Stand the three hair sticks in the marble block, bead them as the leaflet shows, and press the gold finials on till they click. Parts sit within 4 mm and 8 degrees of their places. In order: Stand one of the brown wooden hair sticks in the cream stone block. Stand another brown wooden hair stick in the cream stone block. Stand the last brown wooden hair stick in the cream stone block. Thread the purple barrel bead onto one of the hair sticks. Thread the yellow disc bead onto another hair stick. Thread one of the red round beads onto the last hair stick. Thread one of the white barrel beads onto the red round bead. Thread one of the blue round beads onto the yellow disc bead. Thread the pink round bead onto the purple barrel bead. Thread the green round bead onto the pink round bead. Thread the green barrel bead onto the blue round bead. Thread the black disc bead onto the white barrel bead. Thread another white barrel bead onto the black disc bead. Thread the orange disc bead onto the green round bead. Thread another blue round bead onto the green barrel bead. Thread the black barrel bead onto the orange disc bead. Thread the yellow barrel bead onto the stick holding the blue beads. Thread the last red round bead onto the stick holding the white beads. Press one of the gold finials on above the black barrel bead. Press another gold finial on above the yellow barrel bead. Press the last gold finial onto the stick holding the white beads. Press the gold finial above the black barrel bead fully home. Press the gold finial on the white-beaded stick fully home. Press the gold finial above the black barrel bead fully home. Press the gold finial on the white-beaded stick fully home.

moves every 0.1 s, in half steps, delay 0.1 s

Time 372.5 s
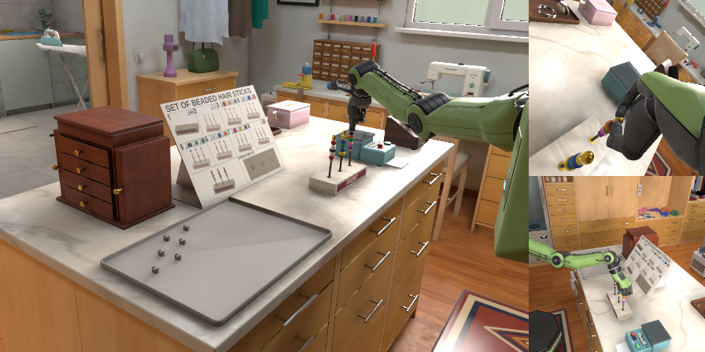C521 R576597610500600500517500599001t518534606i518557608m506544565r490541558e603562519

R494504498500498500500
hold
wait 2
Rt500503499i500497498r500501500
Rt500501500i500499500r500501500
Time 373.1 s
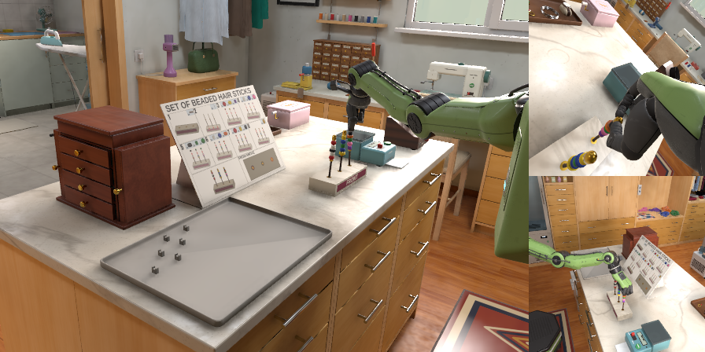C521 R576597610500600500516500599002t518534606i518558608m506544564r490542558e603562519

Rt500499500i500501500r500499500
Rt500497500i500502500r500499500
Rt500496500i500503500
Rt500495500i500504500
Rt500498500i499505500m500499504r500499504
R500500498m500500506r500499506
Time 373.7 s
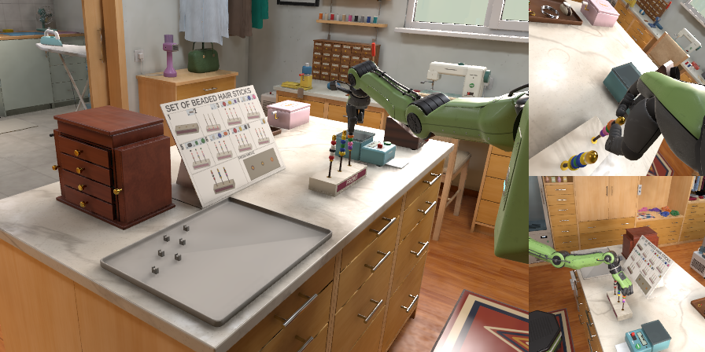C521 R576597610500600500516500599009t518529606i518562608m506544564r490541558e603562519

Rm500500506r500499506
R502502500m500500506r500500504
R504502500500502500500
Rr500500502
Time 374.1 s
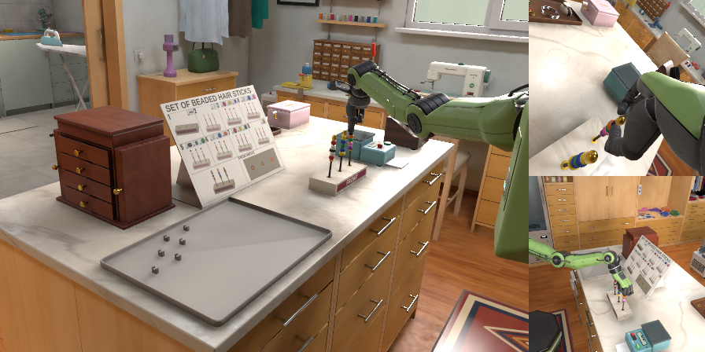C521 R576597610500600500516500599010t518529606i517565608m506543572r490540565e603562519

Rm500500501
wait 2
Rt500505500i501495500
hold
Ri501495500
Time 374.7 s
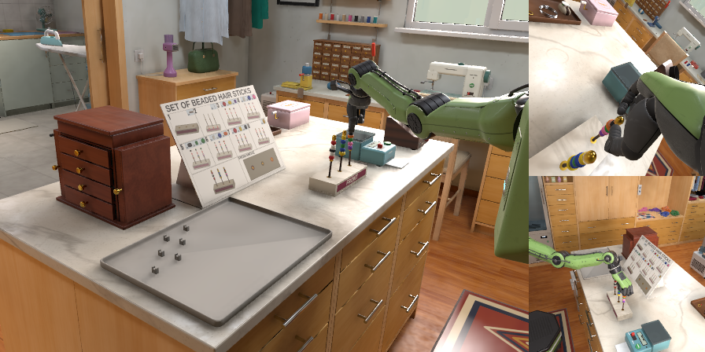C521 R576597610500600500517500599006t518531606i518563608m506543574r490540566e603562519

Ri501495500
Ri500495500
Rt500499500i500499499
Rt500500499i500498498r500500499
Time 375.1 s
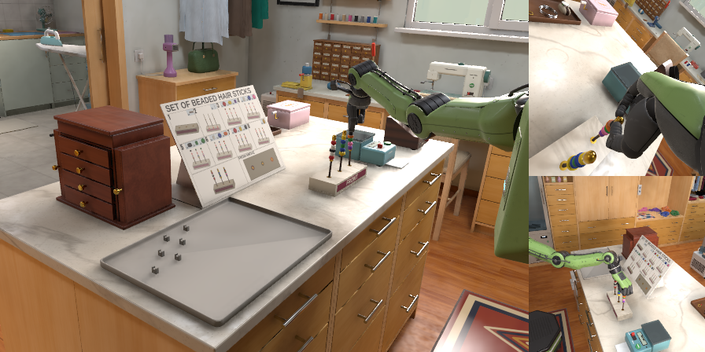C521 R576597610500600500517500599002t518533607i519558609m506543574r490540566e603562519

Rt500502498i500497498m500500497r500500497
R502502500
R506504500500502500500t500503499i501496499m500500497r500500497
R510504500500504500500t500503499m500500497r500500497
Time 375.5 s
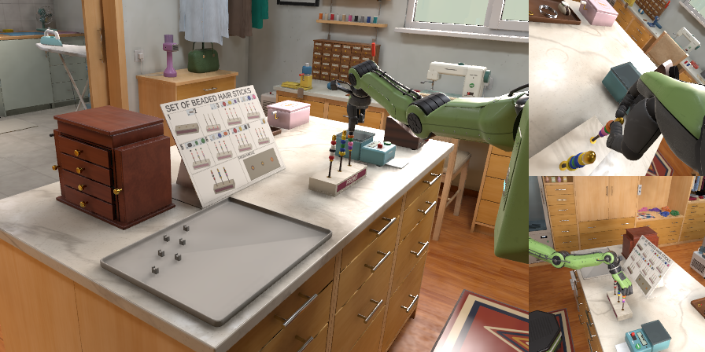C521 R577597610500600500518500598001t518534606i518557608m506543571r490540563e603562520

R514504500500504500500m500500497r500500497
R512504500500504500500m500500497r500500497
R506504500m500500497r500501497
hold
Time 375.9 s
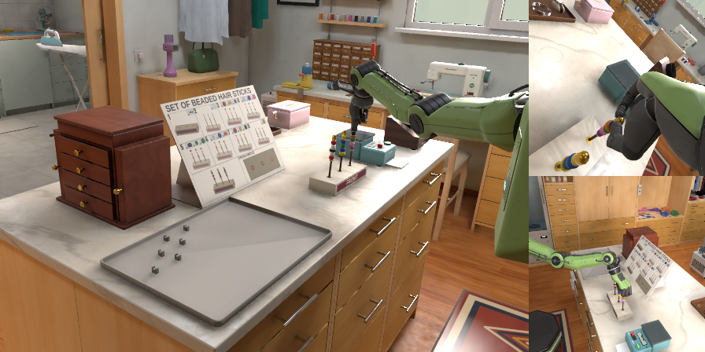C521 R579597610500600500520500598001t518534606i519557608m506544567r490540559e604562520

Rm500501498
Rm500501498r499501499
hold
R502504500
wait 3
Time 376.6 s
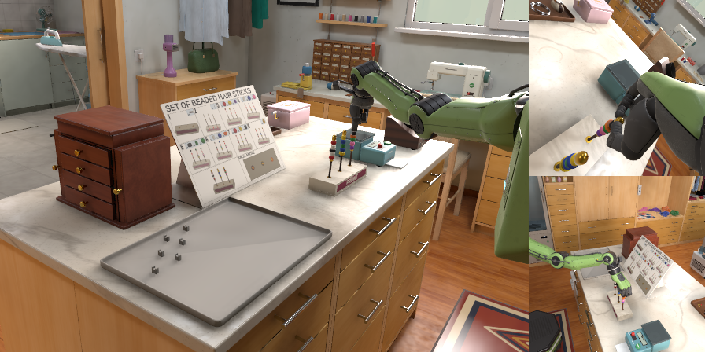C521 R579597610500600500520500598002t518534606i519557608m506545564r489542558e604562520

Rt500501499i500498499
Rt500501500i500499500
Rt500498500i500501500
Rt500497501i500502500
Rt500498500
hold
Rt500501500i500502500m500499504r500499503
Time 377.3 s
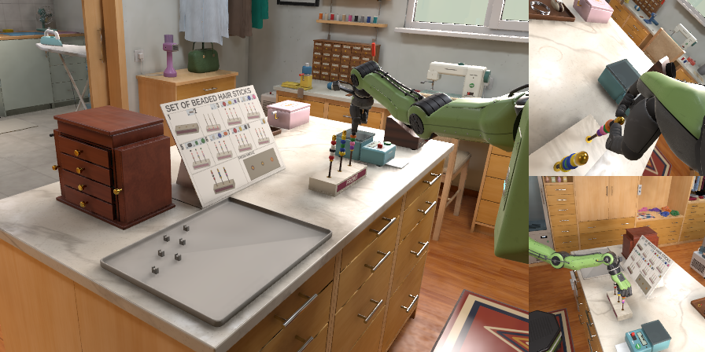C521 R579597611500600500520500598005t518532606i519559608m506545564r489542558e604562520

Rm500500506r500499505
Rm500499507r500499506
Rm500500505r501499505
Rm500500504
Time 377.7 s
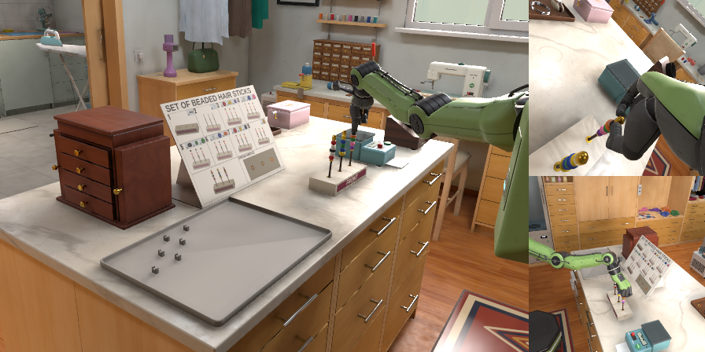C521 R579597611500600500520500598004t518533606i519561608m506543572r490540564e604562520

Rt500497500i499504500r500500502
Rr500500501
hold
hold
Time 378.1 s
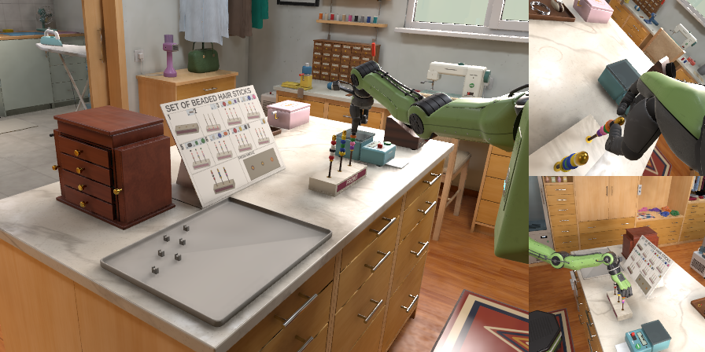C521 R579597611500600500520500598009t518530606i518565608m507544574r490540566e604562520

R502490500
R502472498500496500500
R492460486500498498500
R475462461500502498500
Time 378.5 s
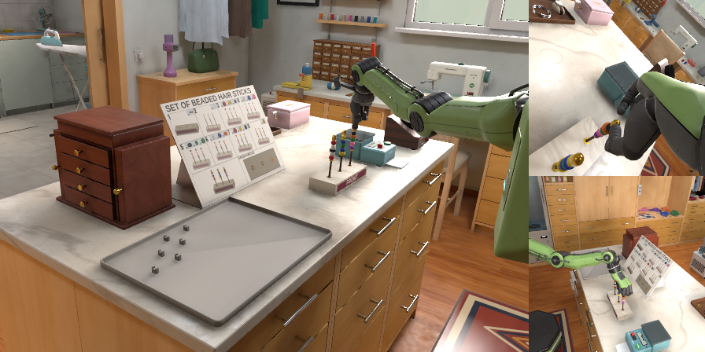C521 R578592610500600500519500598010t518530606i518565608m507544574r490540566e605561520

R459474437498506498500
R450488419498506498500
R446498409498506498500
R448504409498506500500
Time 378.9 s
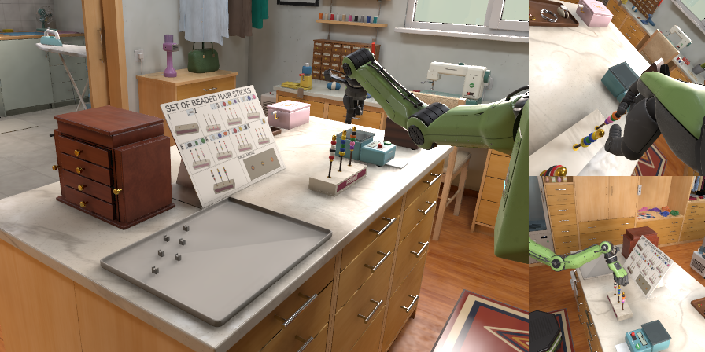C521 R569588595502600500523500597010t518530606i518565608m507544574r490540566e604571517

R460508423498504502500
R471514443500504502500
R483516466500502502500
hold
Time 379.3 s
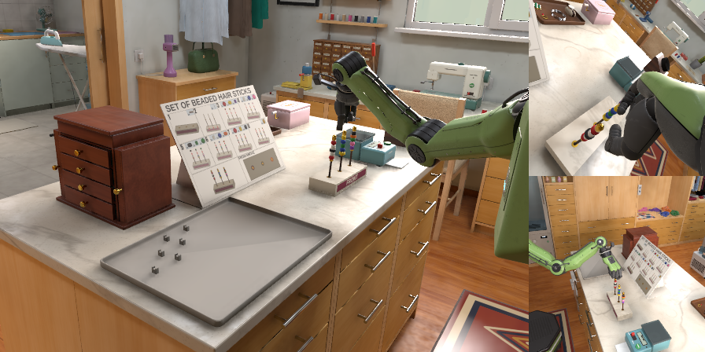C521 R562590582500600500526500597010t518530606i518565608m507544574r490540566e604578514

hold
hold
hold
R490514502500496500500
R482528504500492500500
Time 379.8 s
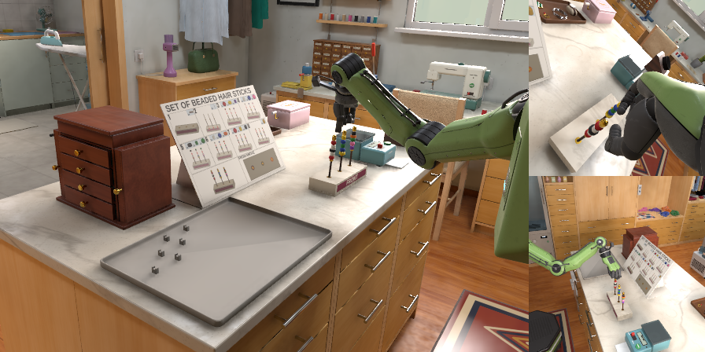C521 R562590582500600500525500597010t518530606i518565608m507544574r490540566e603578514

R486536504
R492532502
R498522500
hold
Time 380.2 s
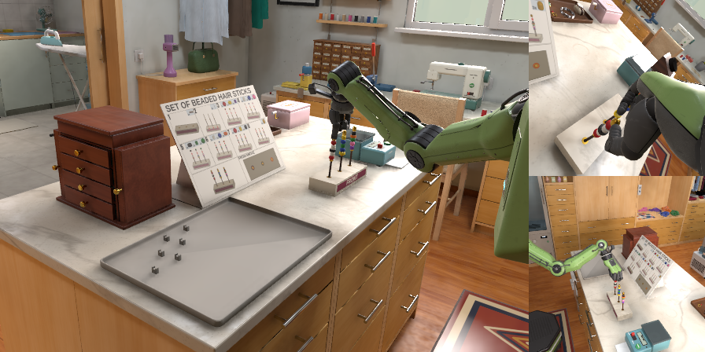C521 R559596583500600500522500598010t518530606i518565608m507544574r490540566e603580512

hold
hold
Rt500505500i501495500
hold
Ri501495500
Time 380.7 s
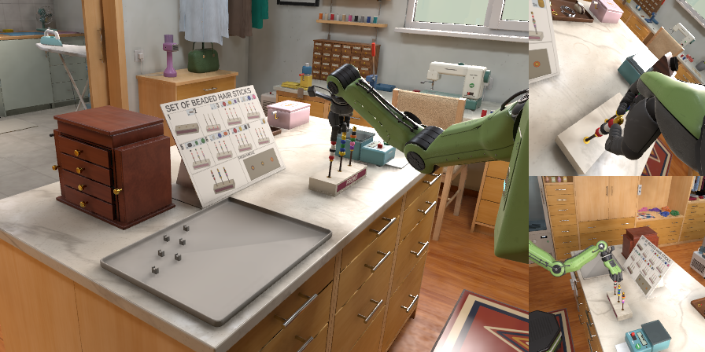C521 R559597583500600500522500597004t518533606i518561608m507544574r490540566e603580512

Ri500495500
Ri500495500
Rt500498500i500499499
Rt500501498i500498497m500500498r500500498
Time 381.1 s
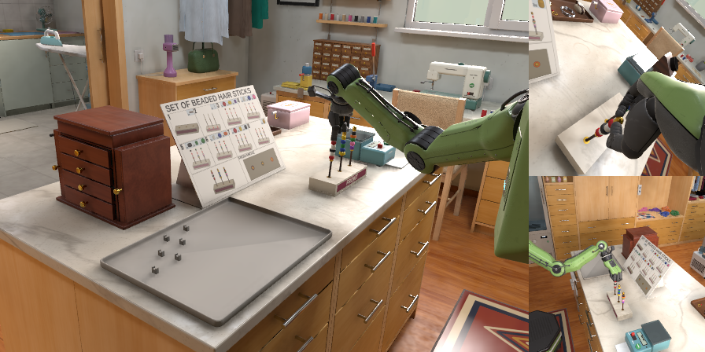C521 R559597583500600500522500597002t518533607i518558609m507544574r490540566e603580512

Rm500500497r500500497
Rt500504498i500496499m500500497
Rm500500497r500500497
Rm500500497r500500497
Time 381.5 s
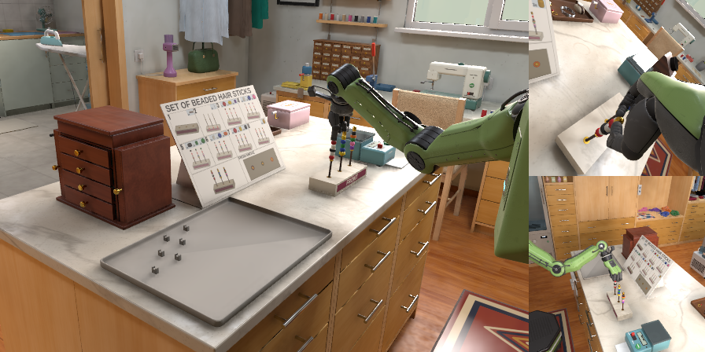C521 R559597583500600500522500597002t518534606i518557608m507544571r490540563e603580512

Rt500504499m500500497
Ri501496498m500500497r500500497
Rm500500497r500501498
R498502498
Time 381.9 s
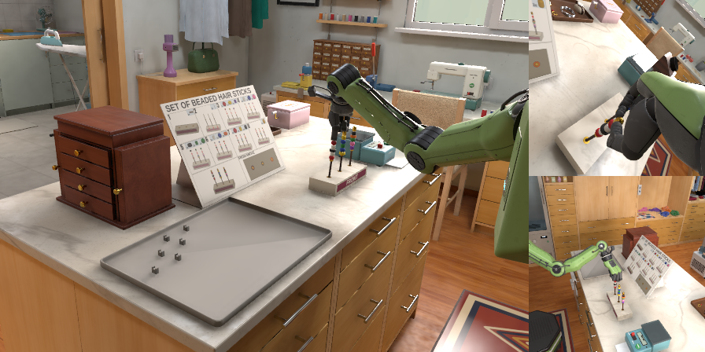C521 R559597583500600500522500597001t518534606i519557608m507544567r490540559e603580512

R494502498500498500500
R488502496500494500500m500501498r500501499
R486504496500492500500
R486504496500494500500
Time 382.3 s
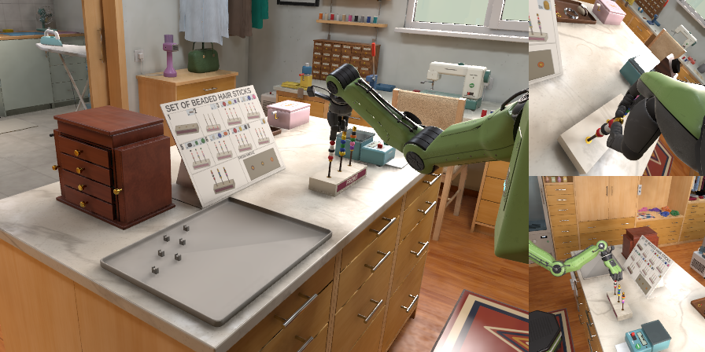C521 R557597582500600500519500598002t518534606i519557608m507545564r490542558e602581512

R486504496500494500500
R490504498
R494504498500498500500
Rt500503498i500497499
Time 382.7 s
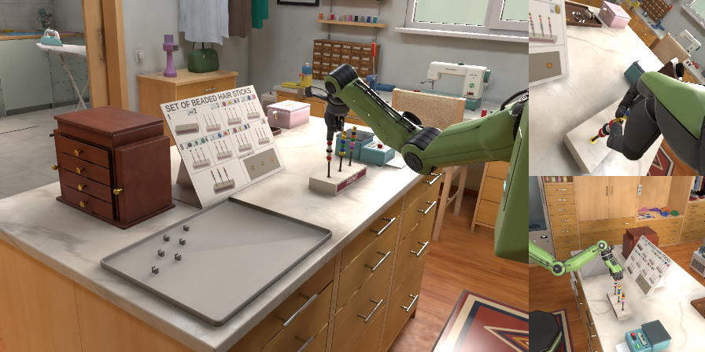C521 R555597582500600500516500599002t518534606i519557608m507545564r490542558e601581512

Rt500502499i500498499m500499502r500500501
Rm500499503
Rt500501499i500499499m500500501
Rt501500500i500499500m500501499r500500499
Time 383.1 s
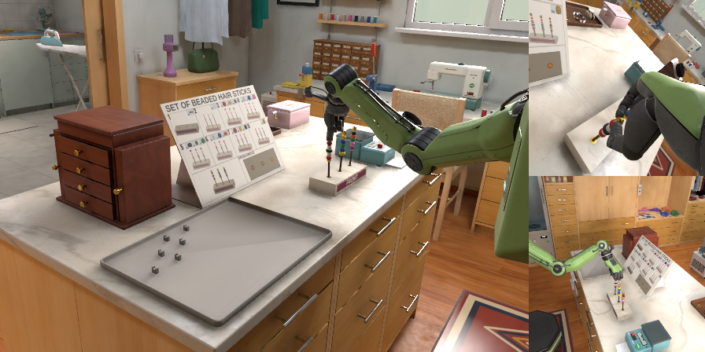C521 R555597582500600500516500599002t517534606i518558608m507544566r490542558e601581512

Rt500498500i500501500m500500498r500500499
Rt500497500i500503500m500500499
R500502500t500495501i500504500m500500499
Rt500496500i500506500m500500502r500499502
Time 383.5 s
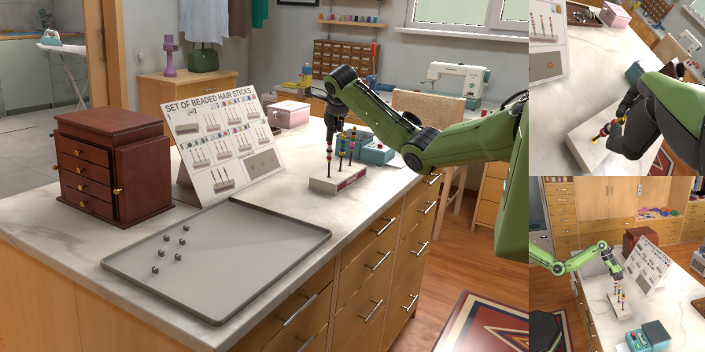C521 R555597582500600500516500599007t518531606i518561608m507545564r490542558e601581512

Rt500498500i499504500m500499505r500499505
Rm500500506r500499506
Rt500501500m500500506r500499505
R504502500m500500505r500500503
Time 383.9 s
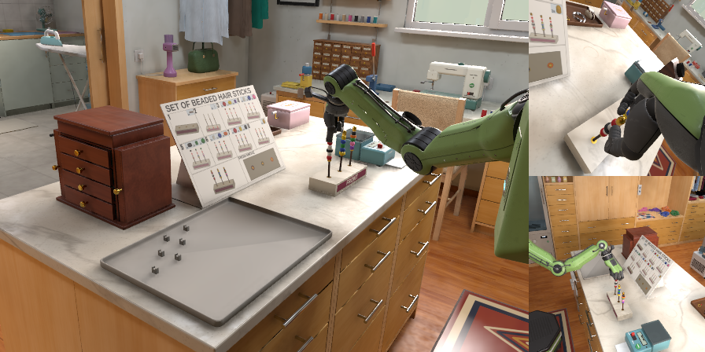C521 R555597582500600500516500599011t518529606i518565608m507544570r490540564e601581512

R504502500500502500500r500500502
hold
Rr500500501
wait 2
Rt500505500i501495500
hold
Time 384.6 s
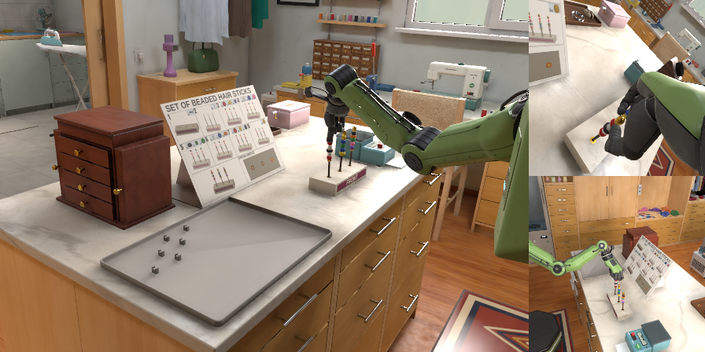C521 R555597582500600500517500599010t518529607i518565608m507544574r490540566e601581512

Ri501495500
Ri501495500
Rt500501500i500495500
Rt500498500i500499500
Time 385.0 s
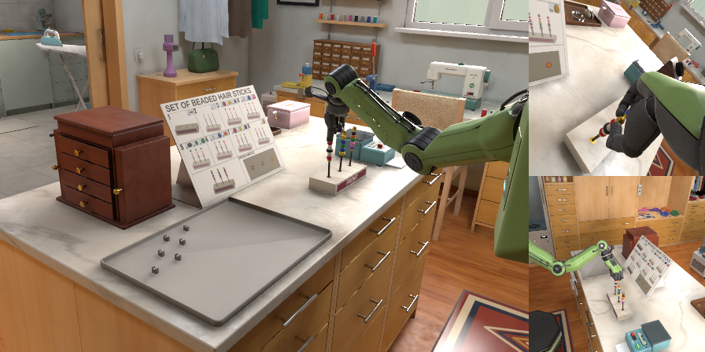C521 R555597582500600500517500599002t518534607i519558608m507544574r490540566e601581512

Rt500500498i500498498m500500499r500500499
Rt500502498m500500497r500500497
R502502500t500504498i500496498
R506502500500502500500t500503499m500500497r500500497
R510502502500504500500m500500497r500500497
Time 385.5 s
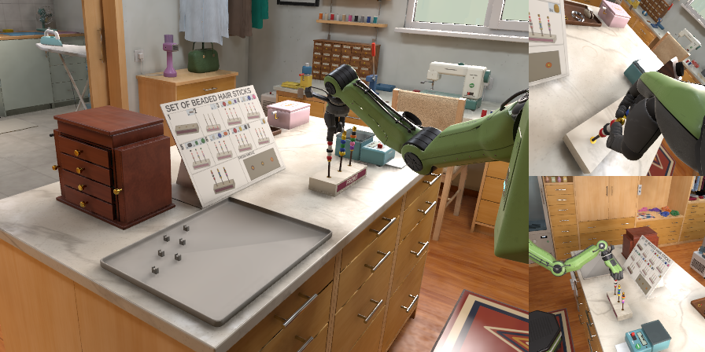C521 R556597582500600500517500599002t518534606i518557608m507544571r490540563e602581512

R512504502500506500500m500500497
R510504500i501496498m500500497r500500497
R506504500500502500500m500500497r500501498
Rt500501500i501497499
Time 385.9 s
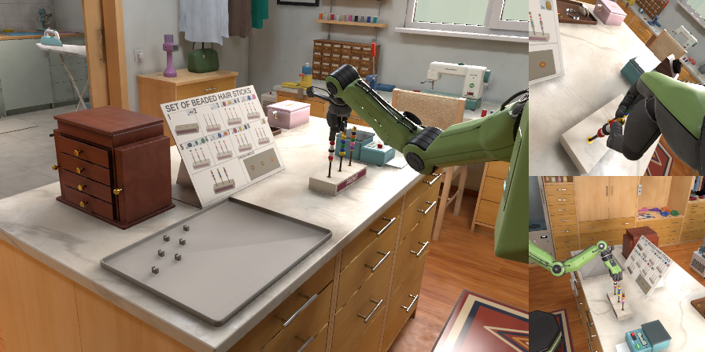C521 R558597582500600500520500598002t518534606i519557608m507544567r490541560e602581512

Ri500497499m499500500r500501500
Rm500500501r500500501
R502504500
R504504500500502500500t500502499
Rt500503498i501495498r500500499
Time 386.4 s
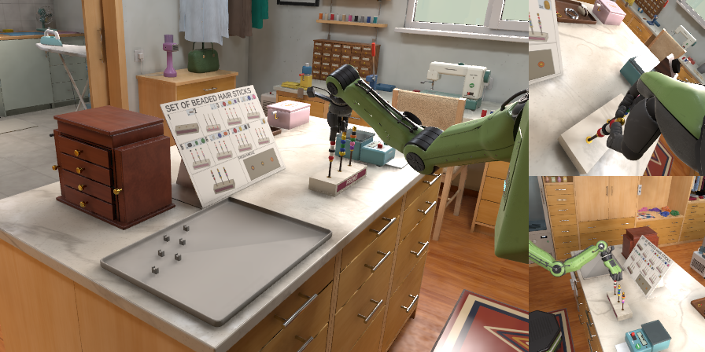C521 R558597582500600500520500598002t518534606i518557608m507544567r490541560e603581512

Rm500500499r500501499
Rr500501498
Rm500501498
hold
Rt500502499i500498499
Rt500500499i500499500m500499501r500500501
Rt500498500i500502500
Rt500497501i500502500
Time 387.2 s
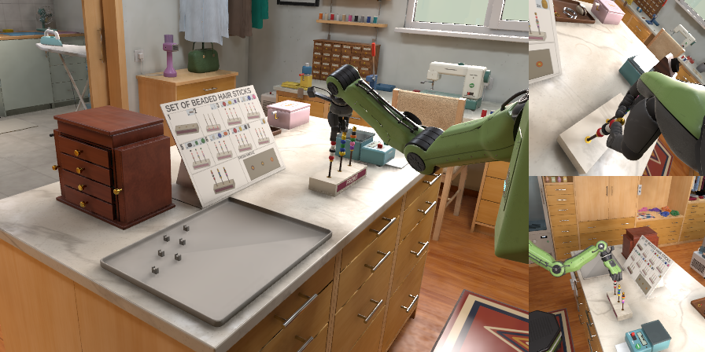C521 R558597582500600500521500598002t518534606i518557608m507544565r490542558e603581512

R500502500t500498501
Rt500500501i500503500m500500502r500499501
Rt500501500m500500505r500499504
Rm499500506r500499505
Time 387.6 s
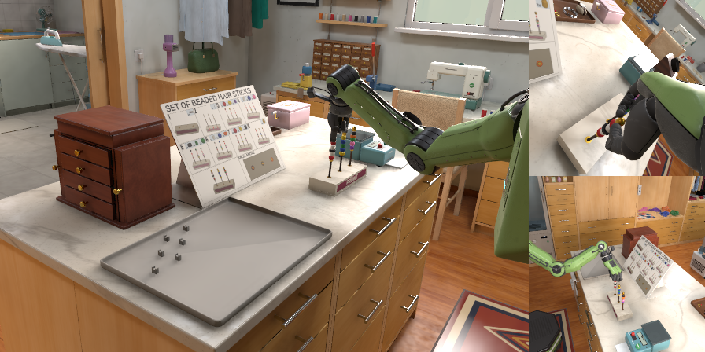C521 R558597582500600500521500598005t518532607i518560608m507544567r490542559e603581512

Rm499500505r500499505
Rm500500503
Rt500501500m500500502r500499502
Rt500497500i499503500r500500501
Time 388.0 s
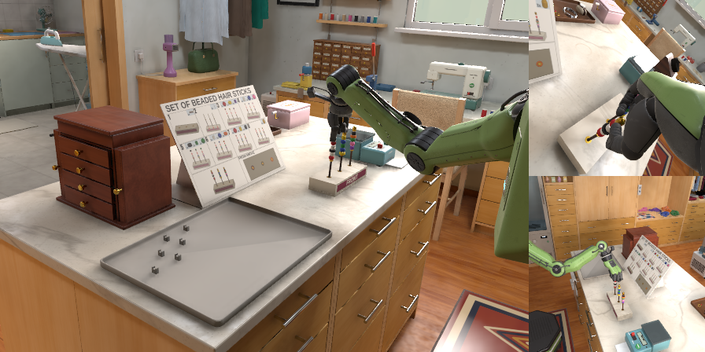C521 R558597582500600500521500598005t518532607i518562608m506544573r490540565e603581512

Rm500500501
hold
hold
R500492500
R500476500500498500500
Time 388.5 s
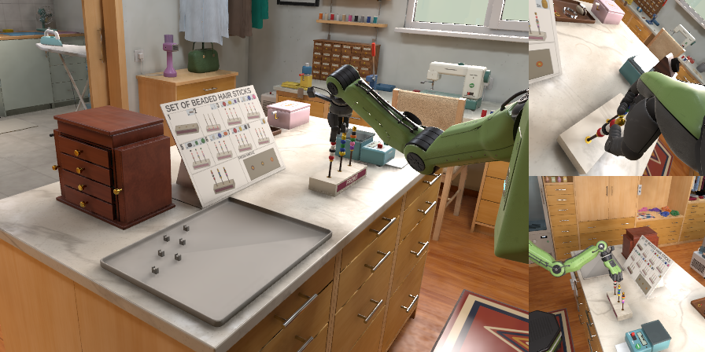C521 R558597582500600500521500598009t518529607i518564608m506543574r490540566e603581512

R510462500500496498500
R524454502500496494500
R546454509498496488500
R568460513496498484500
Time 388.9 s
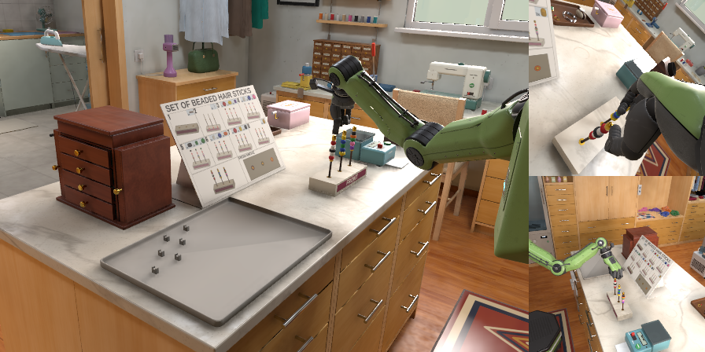C521 R561588583503600500519499598010t518529607i518565608m506543574r490540566e604576515

R580466514494500480500
R578470514494500482500
R566476509496500484500
R548484505498500488500
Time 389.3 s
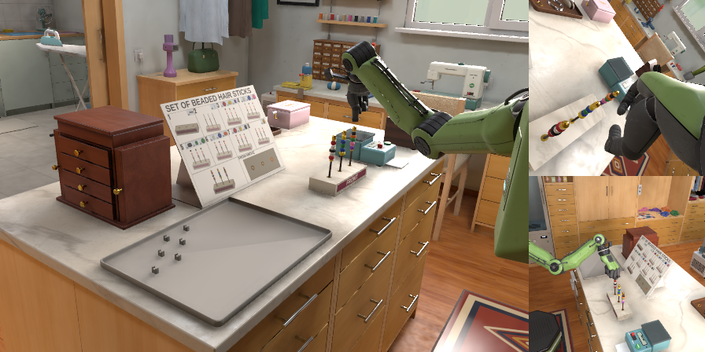C521 R577581586516599497518500598010t518529607i518565608m506543574r490540566e610571518

R530492503
hold
hold
R502504498500500500500
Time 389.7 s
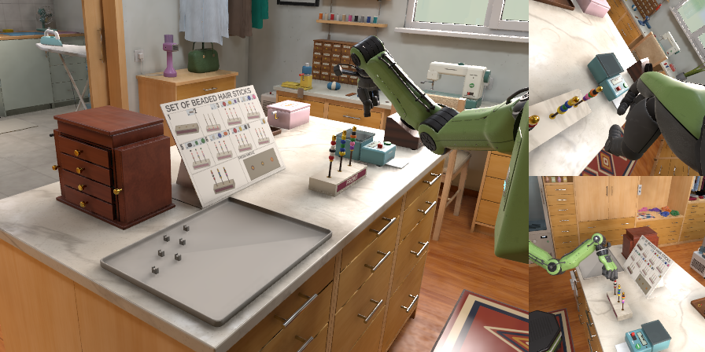C521 R582579587520598496519500598010t518529607i518565608m506543574r490540566e612570519

hold
hold
R488508494500502504500
R470516489502502508500
R450524483504504514500
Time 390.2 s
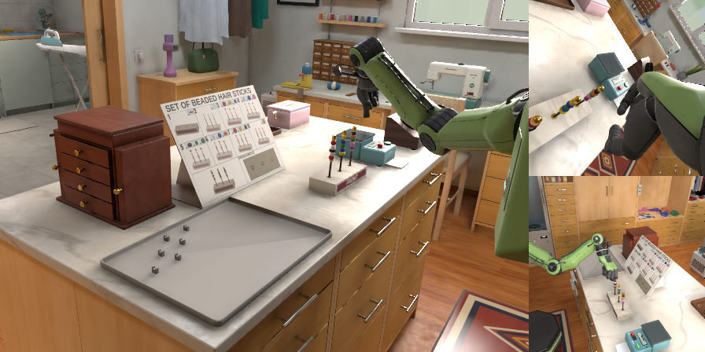C521 R580580586518598496520500598010t518529607i518565608m506543574r490540566e610571518

R438530481506506518500
R434534479506508520500
R438534481504506518500
R454530485504506514500
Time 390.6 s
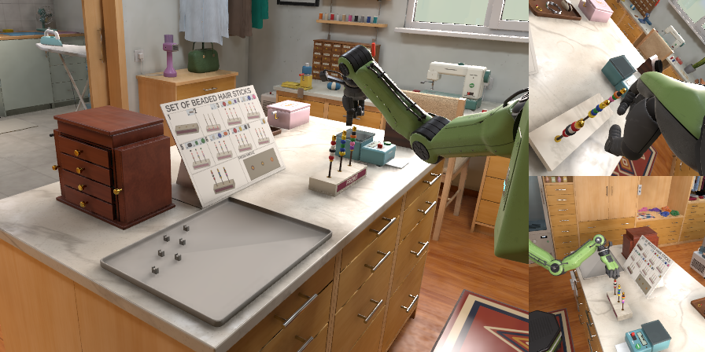C521 R566587582505600499524500597010t518529607i518565608m506543574r490540566e605576515

R470524491502504510500
R486514496
hold
hold
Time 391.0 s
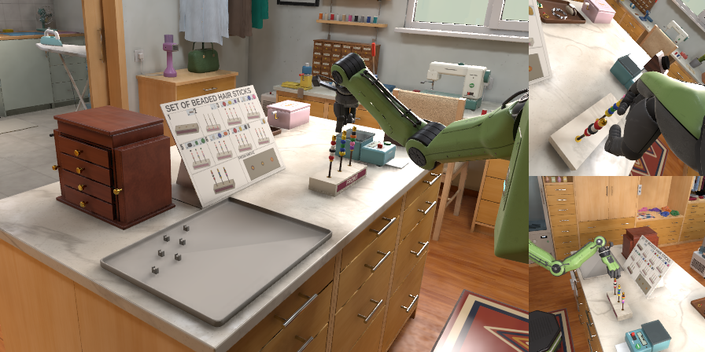C521 R562590581500600500526500597010t518529607i518565608m506543574r490540566e604578514

R490516504500496500500
R480530506500492500500
R482538506
R490534504
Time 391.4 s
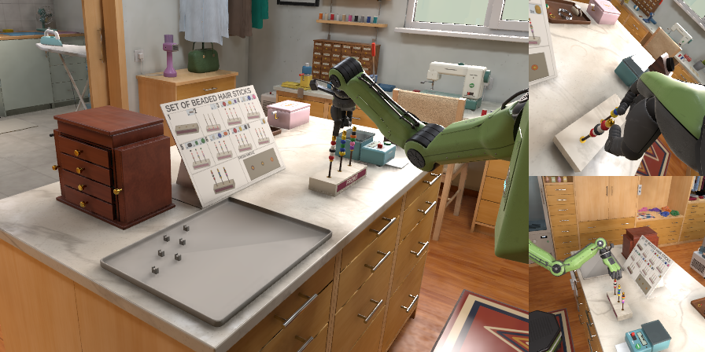C521 R559594582500600500522500597010t518529607i518565608m506543574r490540566e603580513

R498522500
hold
hold
hold
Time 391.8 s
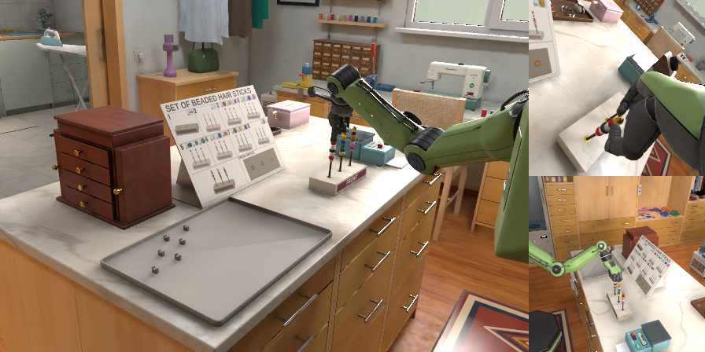C521 R559597582500600500522500597010t518529607i518565608m506543574r490540566e603581512

Rt500504500i501495500
Rt500505500
Ri501495500
Ri500495500
Ri500495500
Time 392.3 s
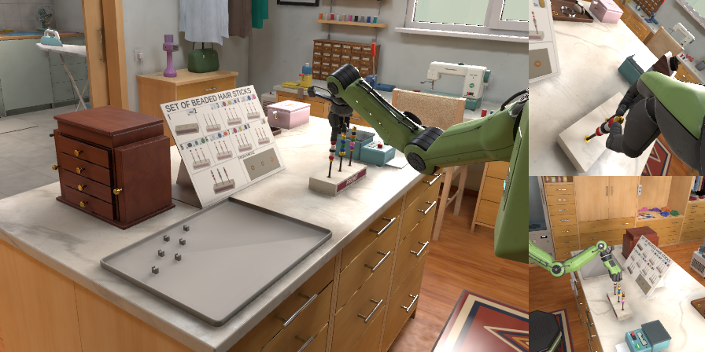C521 R559597582500600500522500597002t518534607i519559608m506543574r490540566e603581512

R500502500t500498499i500499499
Rt500501498i500498498m500500498r500500499
Rt500502498m500500497r500500497
Rt500504498i500496498m500500497
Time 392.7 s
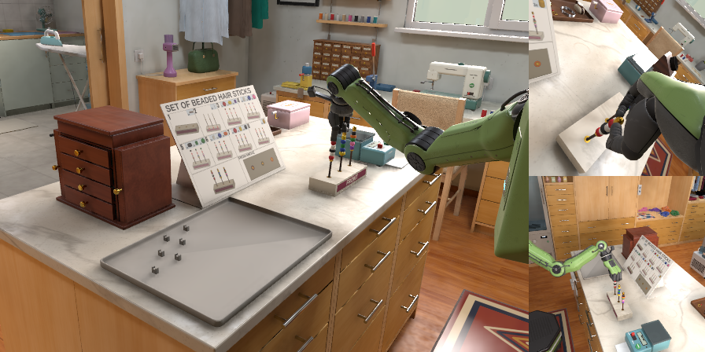C521 R559597582500600500522500597002t518533606i518558608m506544572r490540564e603581512

Ri501496499m500500497r500500497
Rt500503499m500500497r500500497
Rm500500497
Rm500500497r500500497
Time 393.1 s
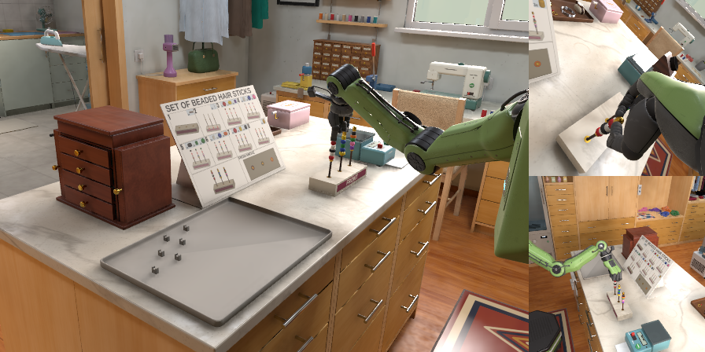C521 R559597582500600500522500597001t518534606i519557608m507544569r490540561e603581512

Ri500496498m500500497
R500502500500498500500
R496502500m500501498r500501499
R492502498500496500500
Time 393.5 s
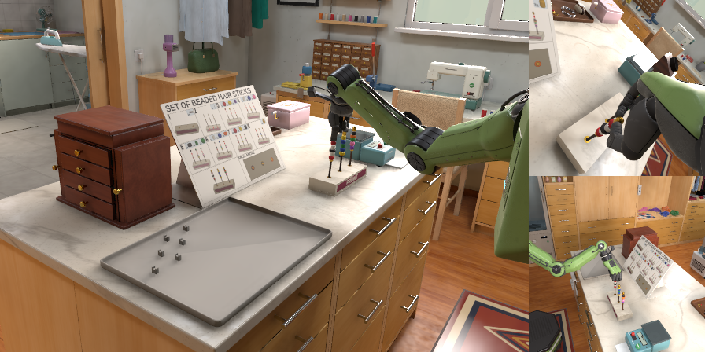C521 R558597582500600500522500598002t518534606i518557608m507544565r490541559e603581512

R488502498500494500500
R486502498500494500500r500501499
R488504498500494500500
R490504498500494500500
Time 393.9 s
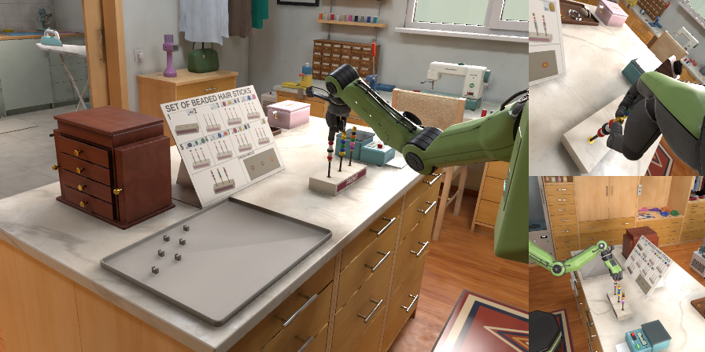C521 R556597582500600500518500598002t518534606i518557608m507545565r490542557e602581512

hold
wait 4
R498504500
hold
hold
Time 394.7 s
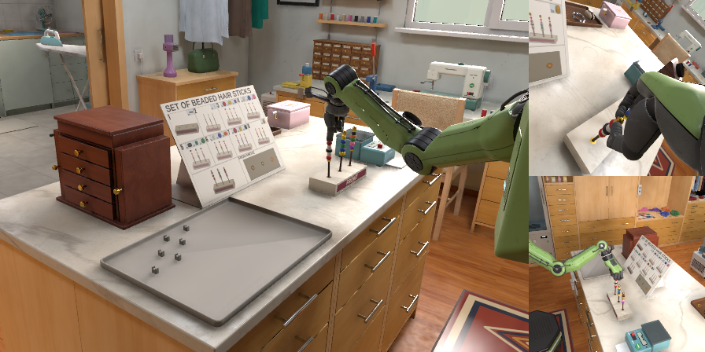C521 R555597582500600500516500599002t518534606i518558608m507545565r490542557e601581512

hold
Rt500501499i500498499
Rt499500500i500499500
Rt500498500i500501500
Rt500496501i500503500
Rt500496501i499504500
Rt500496500i499506500m500499502r500499502
Rt500499499m500499505r500499505
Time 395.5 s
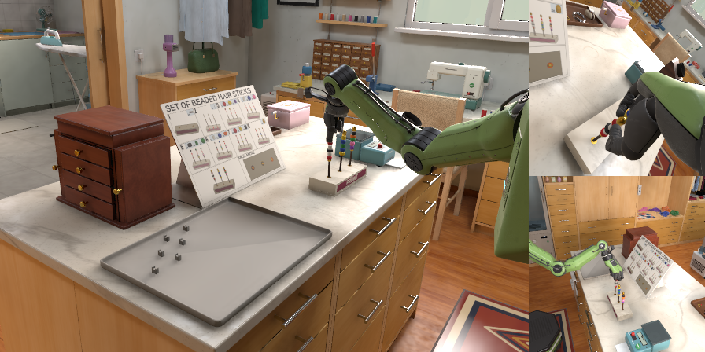C521 R555597582500600500516500599009t517529607i518562608m507544565r490542558e601581512

Rm500499507r500498506
R502502500m500500506r500499505
R504502500m500500504r500499504
R504502500500502500500
